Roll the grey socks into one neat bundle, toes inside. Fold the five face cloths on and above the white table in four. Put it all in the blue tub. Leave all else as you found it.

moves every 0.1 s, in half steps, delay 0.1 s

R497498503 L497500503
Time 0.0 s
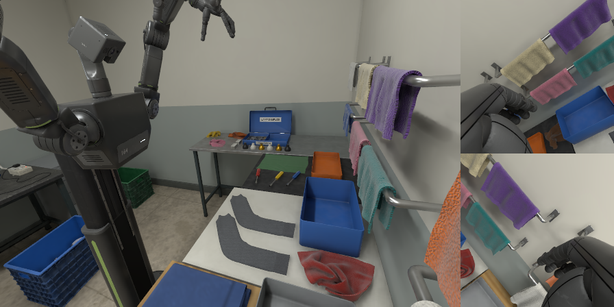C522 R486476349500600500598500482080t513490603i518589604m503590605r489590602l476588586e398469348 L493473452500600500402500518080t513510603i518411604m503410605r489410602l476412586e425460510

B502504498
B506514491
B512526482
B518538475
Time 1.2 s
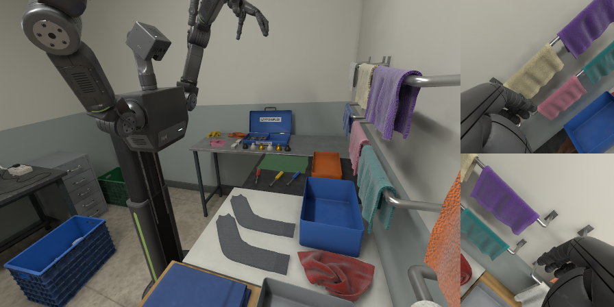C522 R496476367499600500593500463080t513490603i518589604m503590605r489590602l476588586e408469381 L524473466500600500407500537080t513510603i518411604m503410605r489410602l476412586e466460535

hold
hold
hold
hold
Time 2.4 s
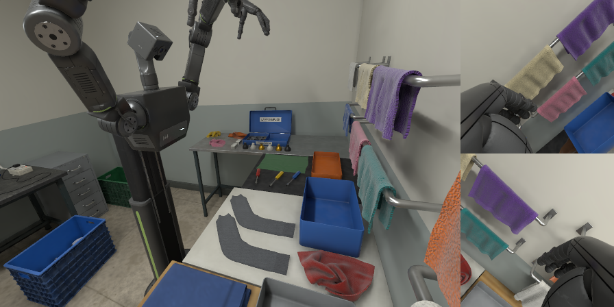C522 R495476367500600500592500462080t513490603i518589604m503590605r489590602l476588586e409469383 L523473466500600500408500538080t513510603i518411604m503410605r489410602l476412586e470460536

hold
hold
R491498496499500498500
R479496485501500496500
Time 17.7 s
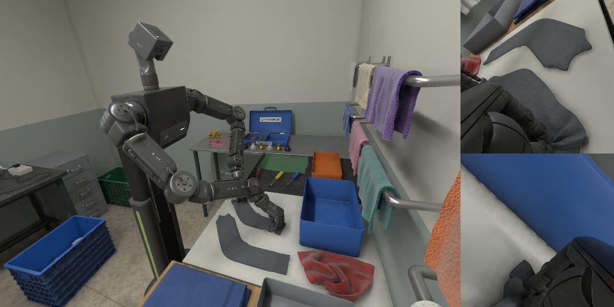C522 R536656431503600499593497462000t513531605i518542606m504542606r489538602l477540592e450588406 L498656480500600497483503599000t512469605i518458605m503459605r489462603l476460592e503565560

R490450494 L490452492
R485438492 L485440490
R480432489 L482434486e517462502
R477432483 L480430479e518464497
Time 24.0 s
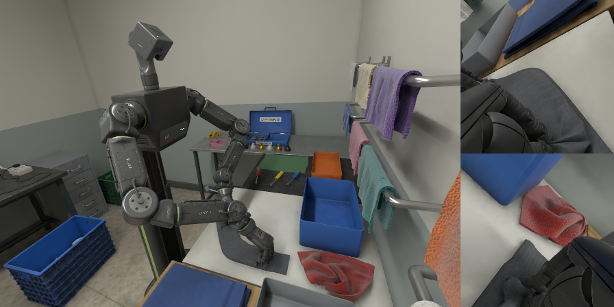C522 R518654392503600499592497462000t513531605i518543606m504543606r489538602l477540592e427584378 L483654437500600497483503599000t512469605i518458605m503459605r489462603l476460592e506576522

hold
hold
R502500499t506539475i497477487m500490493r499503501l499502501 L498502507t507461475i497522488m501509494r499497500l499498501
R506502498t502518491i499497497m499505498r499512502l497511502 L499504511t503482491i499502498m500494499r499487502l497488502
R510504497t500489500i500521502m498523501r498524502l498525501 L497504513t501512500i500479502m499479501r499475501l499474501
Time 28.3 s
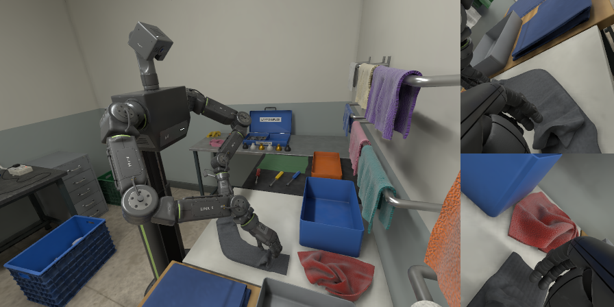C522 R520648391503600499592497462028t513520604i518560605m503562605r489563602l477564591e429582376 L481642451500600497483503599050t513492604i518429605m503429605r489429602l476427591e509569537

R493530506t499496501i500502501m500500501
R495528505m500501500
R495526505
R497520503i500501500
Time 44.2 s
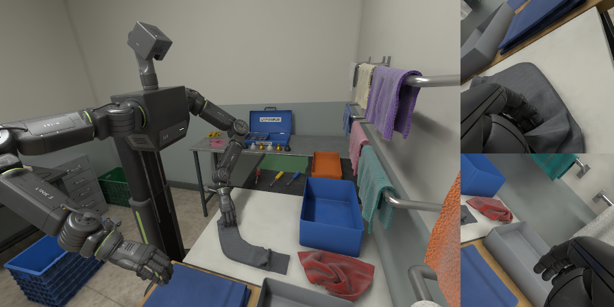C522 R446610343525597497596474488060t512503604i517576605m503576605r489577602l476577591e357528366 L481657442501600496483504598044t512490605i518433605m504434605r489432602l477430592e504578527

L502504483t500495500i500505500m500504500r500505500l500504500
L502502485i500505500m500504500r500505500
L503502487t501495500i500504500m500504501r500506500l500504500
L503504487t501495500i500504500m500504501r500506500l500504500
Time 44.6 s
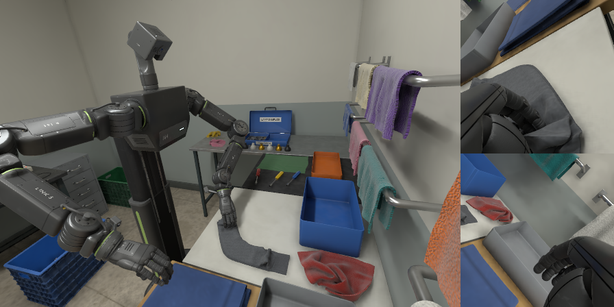C522 R446610343525597497596474488060t512503604i517576605m503576605r489577602l476577591e357528366 L482657439500600497483503598032t512486605i517441605m504440605r489439602l476435592e504578524

Lt501495500i500504501m500504501r500506500l500504500
L500502494t500495500m500504501r500506500l500504500
Lt500495500i500504501m500504501r500506500l500505500
L500504500t500495500i500505500m500504500r500506500l501506500
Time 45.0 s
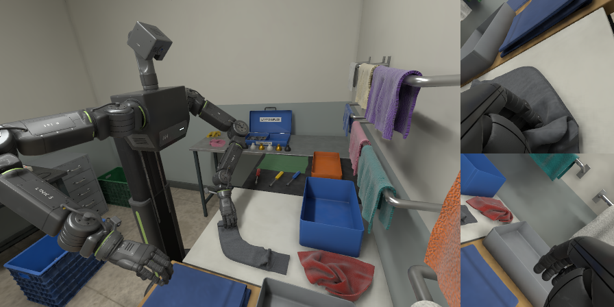C522 R446610343525597497596474488060t512503604i517576605m503576605r489577602l476577591e357528366 L482656437501600496483504598022t513481605i517447605m504447605r489446602l476440592e504578523

Lt500494500i500506500m500505500r500506500l501506500e504496493
Lt500494500i500506500m500505500r500506500l500506500
Lt500494500i500506500m500505500r500506500l500506500
Lt500494500i500507499m500505500r500506499l500506500
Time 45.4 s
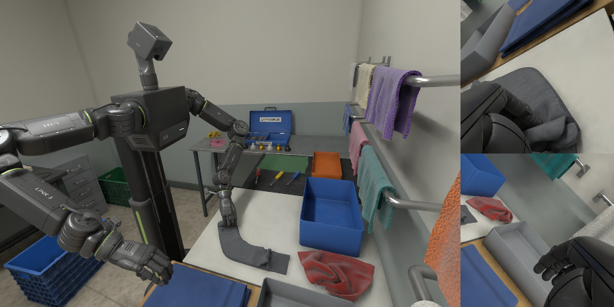C522 R446610342525597497596474487060t512503604i517576605m503576605r489577602l476577591e357528366 L482656436501600496483504598010t512476605i517453606m504452605r489453603l477447592e505577522

Lt500493500i500508498m500505500r500506499l500506500
Lt500492499m500505500r500505500l500506500
Lt500496499m500505500l500506500
Lt501493498i500503499m500501499l500506499
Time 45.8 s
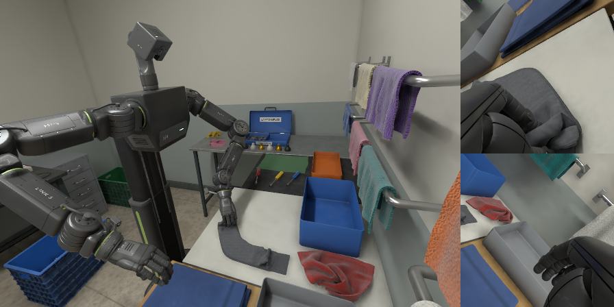C522 R446610343525597497596474488060t512503604i517576605m503576605r489577602l476577591e357528366 L482656436501600496483504598003t512473606i518458606m504457606r489460602l476455592e505577522

Lt501485496i499507498m500502499
Lt502477493i499510496m500504498
Lt503472489i498513494m500506497
hold
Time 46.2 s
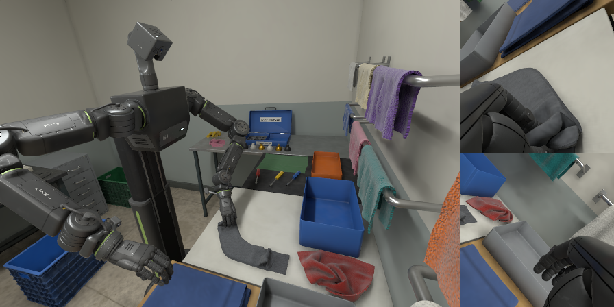C522 R446610343525597497596474488060t512503604i517576605m503576605r489577602l476577591e357528366 L482656436501600496483504598002t512472606i518458606m503457605r489461603l476460591e505577522

Li497514494m501507497
hold
hold
hold
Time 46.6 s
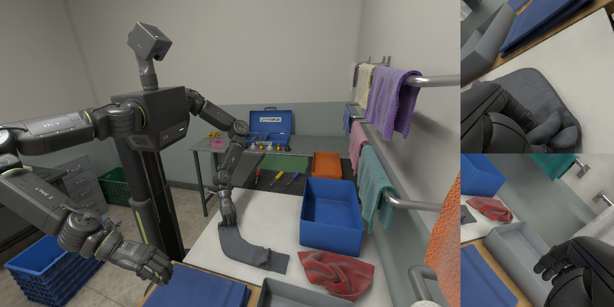C522 R446610343525597497596474488060t512503604i517576605m503576605r489577602l476577591e357528366 L482656437501600496483504598001t512472605i517458605m504458605r489461603l476460591e505577522

hold
L499500502504500501500
L499498502511500501500
L500492500518500504500
L499486498522500504500
L499482498526500505500
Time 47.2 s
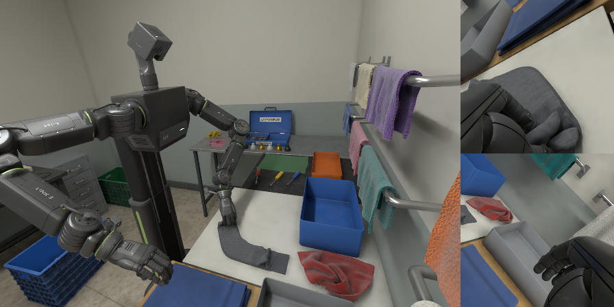C522 R446610343525597497596475488060t512503604i517576605m503576605r489577602l476577591e357528366 L482656437500600501483499599001t512472605i517458605m504458606r489461603l476460591e506575519

L499480496530500504500
L501482496533500506500e509462442
L502484493535500505500e502474446
L501486489535500505500e495478443
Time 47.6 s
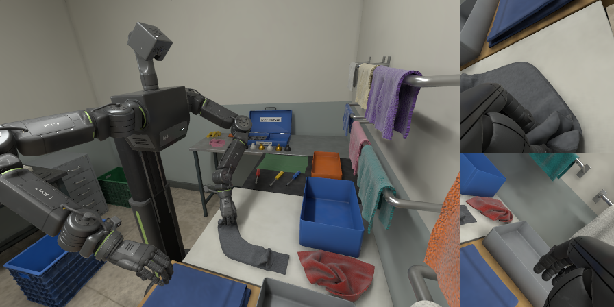C522 R446610343525597497596475488060t512503604i517576605m503576605r489577602l476577591e357528366 L482654436497599516483484597001t512472605i517458605m504458606r489461603l476460591e509569511

L500488485535500505500
L500490484533502506500
L501492481533500506500
L501494481533500506500
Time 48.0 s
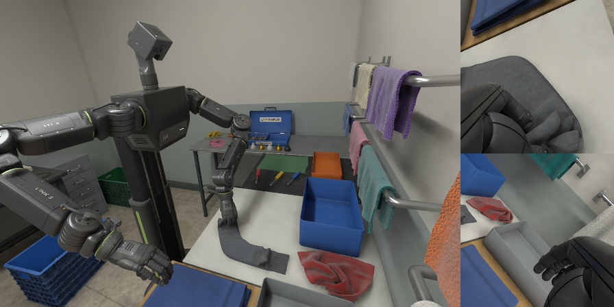C522 R446610343525597497596475488060t512503604i517576605m503576605r489577602l476577591e357528366 L483652435494594535484465592001t511472606i517458605m504458606r489461603l476460591e508565502

L503496481535500505500e469504440
L503502479535500505500e460520443
L503506479533500506500e452528445
L503510479531500506500e442536447
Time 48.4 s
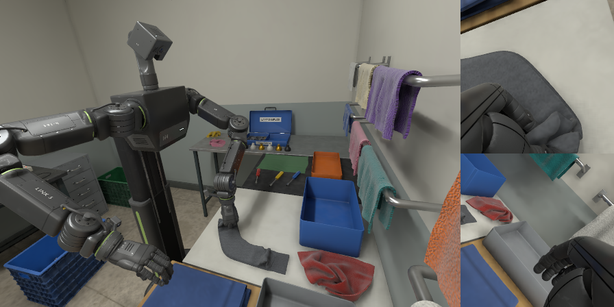C522 R446610342525597497596475488060t512503604i517576605m503576605r489577602l476577591e357528366 L483651432491585552485448584001t511472606i517459605m504458606r489461603l476460591e503565492

L501512481528500505500e438536448
L500512484524500504500e442530454
L499510488518500504500e450522462
L498506494511500501500
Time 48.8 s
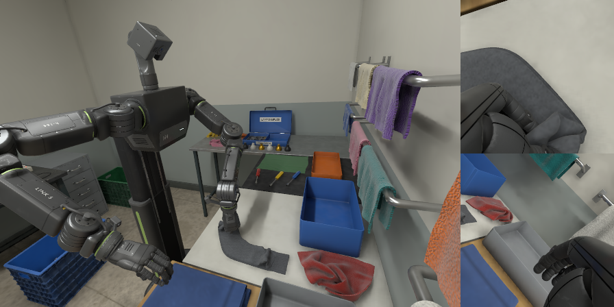C522 R446610342525597497596475488060t512503604i517576605m503576605r489577602l476577591e357528366 L484653428489575565487434574001t511472606i517459605m504458606r489461603l476460591e494571484

hold
hold
hold
hold
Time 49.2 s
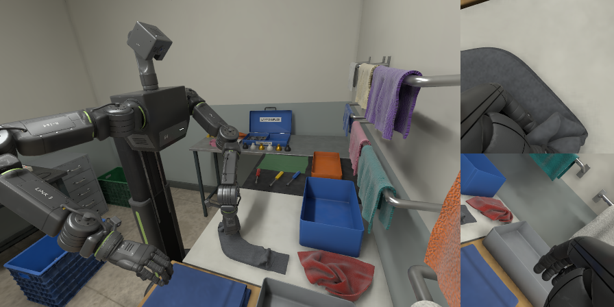C522 R446610343525597497596475488060t512503604i517576605m503576605r489577602l476577591e357528366 L484653427488572568488431571001t511472606i517459605m504458606r489461603l476460591e491572481

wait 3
L498498507
L499498511t503478492i500508497m500503498r500497500l499497501e502508508
L497496513t502494497i501494501m500492500r499488501l498487502e501512512
L497494511t501509499i501482501m500482501r499480500l499478501e501512512
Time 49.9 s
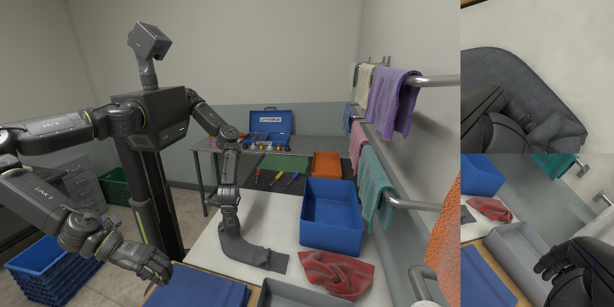C522 R446610342525597497596474488060t512503604i517576605m503576605r489577602l476577591e357528366 L484653428488572568488431571001t511472606i517459605m504458606r489461603l476460592e491573482

L498494509t501513499i500479500m500480500r500483500l501478500
L498492507t500515500i500481498m500486499r501490499l502486499
L500492506t500508500i500490499r501492499
L499492504i500497500m500496500r501495499l501498499
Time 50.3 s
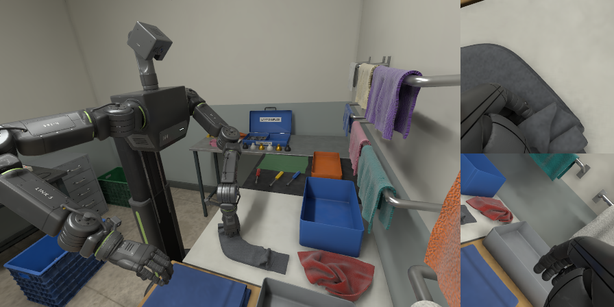C522 R446610343525597497596474488060t512503604i517576605m503576605r489577602l476577591e357528366 L483653429488572568488431571030t512482604i517440606m503439605r488442603l476437593e492574484

L500490500m500497500
L499488498
L500484494m500499500
L500482492m500501500
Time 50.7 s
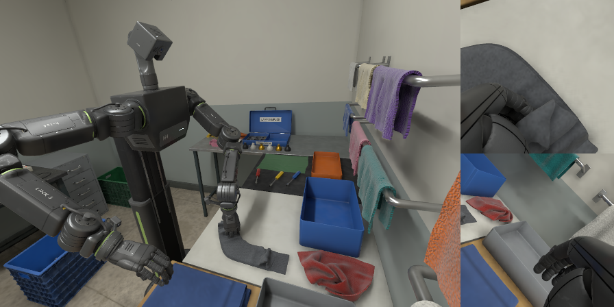C522 R446610343525597497596475488060t512503604i517576605m503576605r489577602l476577591e357528366 L483651429488572568488431571036t512485604i517437606m503435605r489437602l477435592e492573484

L501478489496500499500t500499500
L503474487489500499500
L503470487487500497500
L501466487485500498500
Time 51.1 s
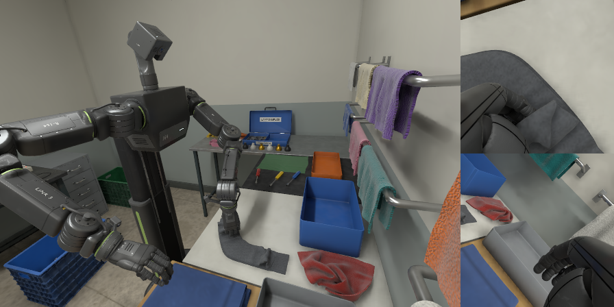C522 R446610342525597497596474488060t512503604i517576605m503576605r489577602l476577591e357528366 L484648427488573567487432572035t512485604i517437606m503436605r489437602l477435592e493572484

L501468489483500498500
L500470494482500496500
L501474502476500496500
L497476511469500494500
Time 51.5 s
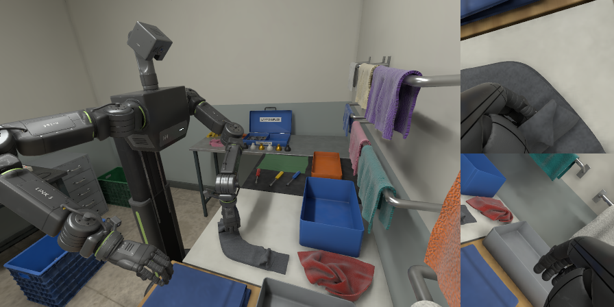C522 R446610343525597497596474488060t512503604i517576605m503576605r489577602l476577591e357528366 L484643424490579560486439578035t513484604i517437606m503436605r489437602l477435592e497570487

L494480522463500493500
L492480531461500494500
L490484540461500494500
L489486542459500494500
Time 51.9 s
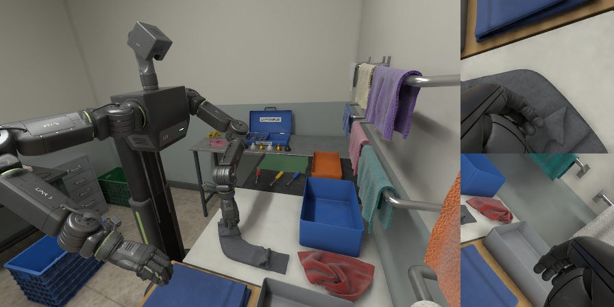C522 R446610343525597497596474488060t512503604i517576605m503576605r489577602l476577591e357528366 L484640426493589545484455588035t513484604i517437606m503436605r489437602l477435592e503571498

L487488545459500494500
L487490545461500494500e514512591
L489494542464500495500
L488496540466500497500
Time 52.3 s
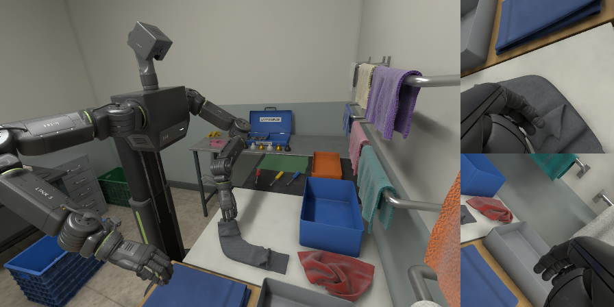C522 R446610343525597497596474488060t512503604i517576605m503576605r489577602l476577591e357528366 L482639432497597523483476596035t513484604i517437606m503436605r489437602l477435592e506573513

L490498540468502496500
L490500540470500496500
L491500542469500494500
L491502542469500494500
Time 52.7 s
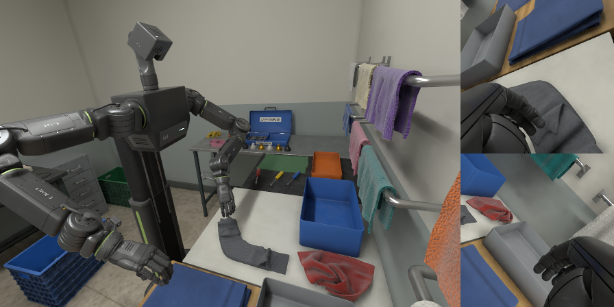C522 R446610343525597497596474488060t512503604i517576605m503576605r489577602l476577591e357528366 L481639437499600505483495598035t513484604i517437606m503436605r489437602l477435592e506576526

L491504542470500496500
L491504542470500496500
L491506544470500496500
L491508544467500494500
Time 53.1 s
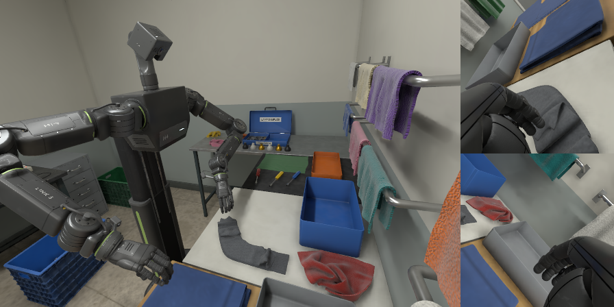C522 R446610343525597497596474488060t512503604i517576605m503576605r489577602l476577591e357528366 L480639443502599488483512598035t513484604i517437606m503436605r489437602l477435592e501579540

L491510544467500494500
L491512544469500494500
L492510533
hold
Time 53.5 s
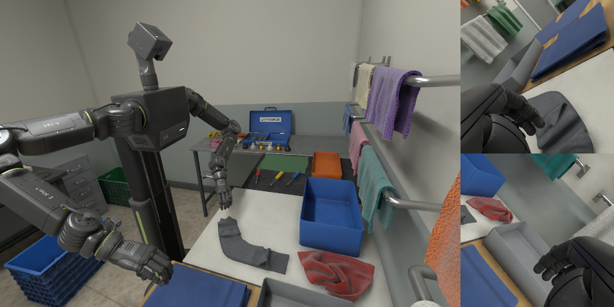C522 R446610343525597497596474488060t512503604i517576605m503576605r489577602l476577591e357528366 L479640449505596471483529594035t513484604i517437606m503436605r489437602l477435592e493583553

L498502509496500499500
hold
hold
hold
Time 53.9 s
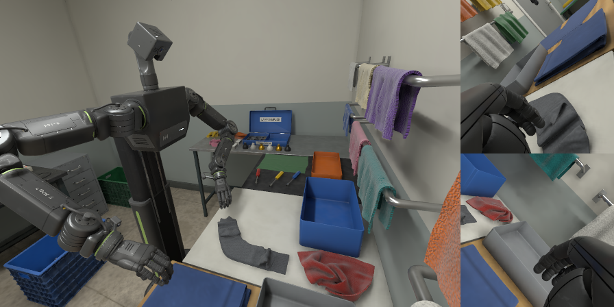C522 R446610342525597497596474488060t512503604i517576605m503576605r489577602l476577591e357528366 L478641451506594467484534593035t513484604i517437606m503436605r489437602l477435592e490584557

hold
Lt513495500i501492500m500496501r500499500
Lt535477494i502473496m500480503r499489501l499497500
Lt544460481i504455486m500459498r498468498l496487497
Lt531447467i504456480m500447485r497453488l493476492
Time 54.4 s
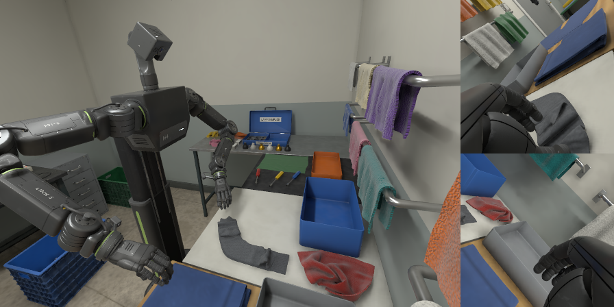C522 R446610343525597497596475488060t512503604i517576605m503576605r489577602l476577591e357528366 L478641451506594467484534593038t536473603i519420605m503424608r489430603l476433592e490584557

Lt504448462i503470480m500459482r497456481l492470484
Lt489464473i501486487m500476483r498473483l494476484
Lt491483487i501494494m500489490r499489490l497487489
Lt494494496i500497497r500496496l498494494
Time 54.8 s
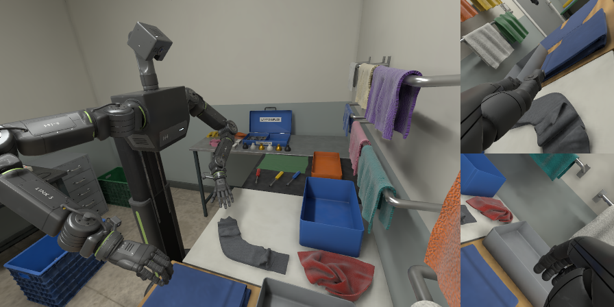C522 R446610343525597497596475488060t512503604i517576605m503576605r489577602l476577591e357528366 L478641451506594467484534593025t552417564i522382583m503375590r486381585l468401576e490584557

Lt496498500i500499499r500498497l499497497
Lt505505504i499504504m500502501r500499499
Lt516528519i498512513m500509508r501504504l501501501
Lt509555534i497520517m500521515r502511509l503505506
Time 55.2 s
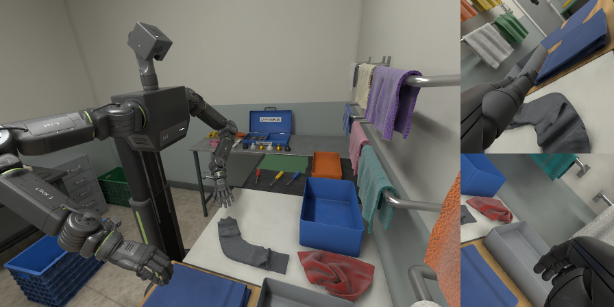C522 R446610343525597497596475488060t512503604i517576605m503576605r489577602l476577591e357528366 L478641451506594467484534593026t552416565i522382584m503373587r486380584l466396572e490584557

Lt480575538i496526517m500531516r503523515l506508509
Lt451572525i497519511m500530511r503525513l507509509
Li498512506l507510509
Lt472525498
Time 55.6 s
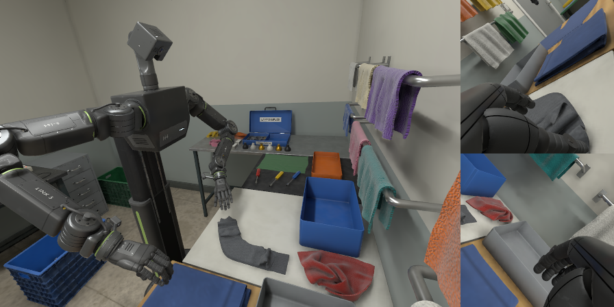C522 R446610343525597497596475488060t512503604i517576605m503576605r489577602l476577591e357528366 L478641451506594467484534593075t531495606i518408603m503406605r489405601l473406581e490584557

Lt489510497i500502501l502505504
Lt496498500i500507502m500503501r500504500l501503502
L498500501t498490501i500512501m500508500r500509500l501505503
L499500498502500501500t500484501i500512501m500512500r500512500l501508504
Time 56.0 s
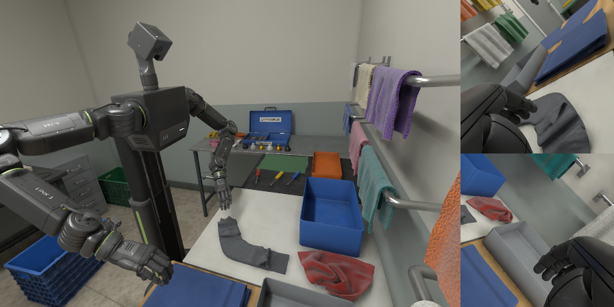C522 R446610343525597497596475488060t512503604i517576605m503576605r489577602l476577591e357528366 L478641451506594467484534593080t513508604i517414605m503412605r490412602l476413586e490584557

L501500496506500500500i500511500m500511500r500512500l500508504
L503500495508500500500t500490500i500511500m500512500r500512500l500510503
L504502493509500502500t500489500i500511500m500512500r500512500l500511502
L504502491511500501500t500494500i500510500m500512500r500512500l500511501
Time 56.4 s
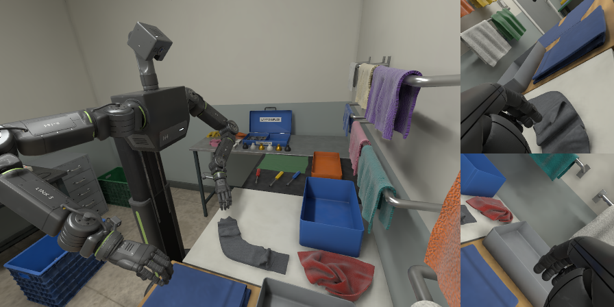C522 R446610343525597497596475488060t512503604i517576605m503576605r489577602l476577591e357528366 L479641450506595470484531594051t513492605i517430606m503427605r490427602l477425591e491584555

L505504488511500501500t500495500i500505500m500507500r500505500l500505500
L504506491511500501500t500497500i500504500m500505500r500505500l500505500
L506506490511500501500t500497500m500504500r500503500l500504500
L504508491511500503500t500499500m500501500
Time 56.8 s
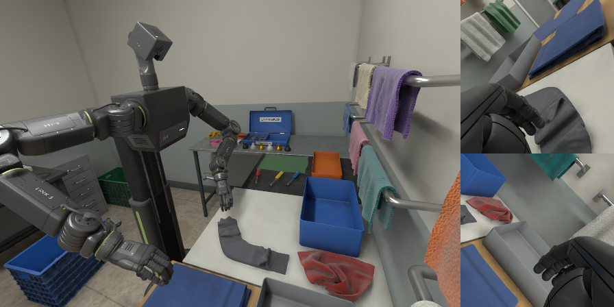C522 R446610342525597497596475488060t512503604i517576605m503576605r489577602l476577591e357528366 L480642448505597475483525595036t513485605i517437606m503437605r490436602l477434592e494583551

L504508491511500503500t500495499i500504499m500502499e524488467
L504508491511500503500t500498500i500501500m500501500e522490467
L504510491513500501500
L504512491513502501500
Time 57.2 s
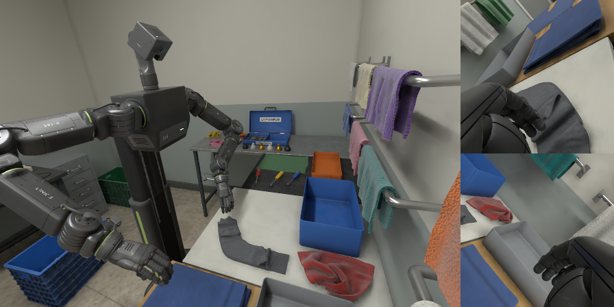C522 R446610343525597497596475488060t512503604i517576605m503576605r489577602l476577591e357528366 L480644447503598482483519597030t513482604i517440605m503439605r490438602l477436592e497582546

L502514491513502503500
L504518491513500503500
L503518489513500503500
L504522491513500503500
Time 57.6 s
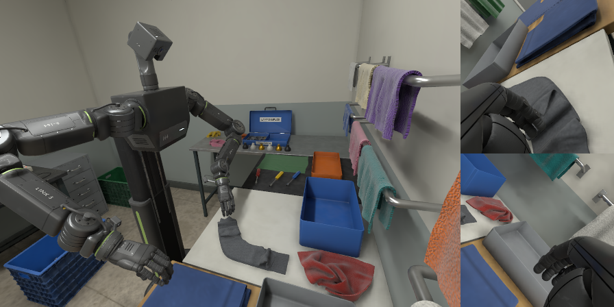C522 R446610343525597497596475488060t512503604i517576605m503576605r489577602l476577591e357528366 L481647445502599489483511598031t513483605i517439606m503439605r490438602l477436592e500581541

L502522493513500503500
L501522498511500501500
L499520498
L498522501
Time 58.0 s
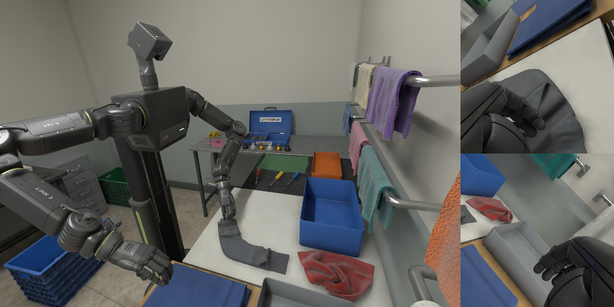C522 R446610342525597497596475488060t512503604i517576605m503576605r489577602l476577591e357528366 L481650444501600496483504599031t513483605i517439606m503439605r490438602l477436592e501581536

L498522501
L498522501
L499522502
L499520502
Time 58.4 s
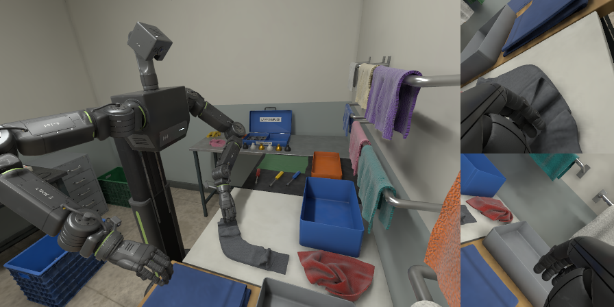C522 R446610343525597497596475488060t512503604i517576605m503576605r489577602l476577591e357528366 L481654444501600496483504599031t513483605i517439606m503439605r490438602l477436592e500582535

L499516502
L501512502
L501508502
hold
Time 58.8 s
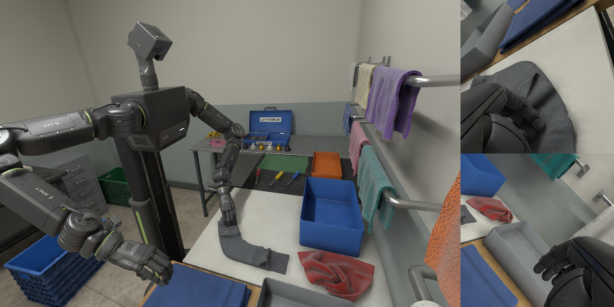C522 R446610343525597497596475488060t512503604i517576605m503576605r489577602l476577591e357528366 L481657444501600496483504599031t513483605i517439606m503439605r490438602l477436592e499584534

hold
hold
L501502496t500495500i500506500m500505500r500505500l500505500
L501502489
L502502485500500500500i500506500m500505500r500505500l500505500
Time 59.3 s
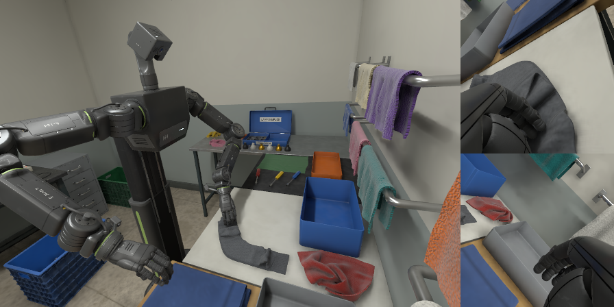C522 R446610343525597497596474488060t512503604i517576605m503576605r489577602l476577591e357528366 L481657443501600497483503599027t513481605i517442606m503441605r490440602l476439592e499584534

L502502485t500495500i500507500m500505500r500505500l500505500
L502502485t500495500i500506500m500505500r500505500l500505500
L503502489t500495500i500506500m500505500r500505500l501506500
L502502491t500495500i500507500m500505500r500505500l501506500
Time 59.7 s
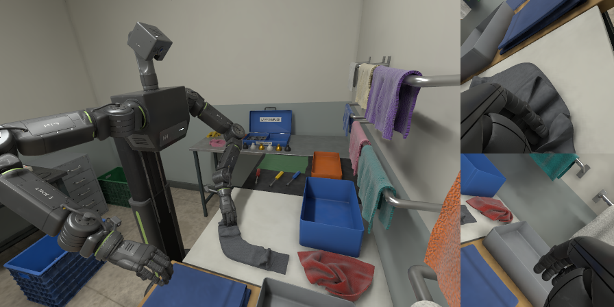C522 R446610343525597497596474488060t512503604i517576605m503576605r489577602l476577591e357528366 L482657441500600497483503599014t513476605i517450606m504448605r490447602l476445592e499584531

L500502494t500495500i500506500m500505500r500505500l500506500
Lt500494500i500507499m500505500r500505500l500505500
Lt500494500i500507498m500505500r500505500l500505500
Lt500493499m500505500r500505500l500506500
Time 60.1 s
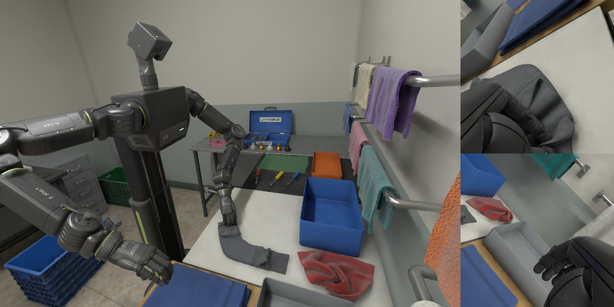C522 R446610343525597497596475488060t512503604i517576605m503576605r489577602l476577591e357528366 L482657439500600497483503599003t512472605i517457606m504454605r490453602l477452592e499584530

Lt500497499m500505500r500506500l500506500
Lm500506500r500506500l500506500
Lt501493498i500502499m500502499r500505500
L501504504t502485496i499505498m500502498
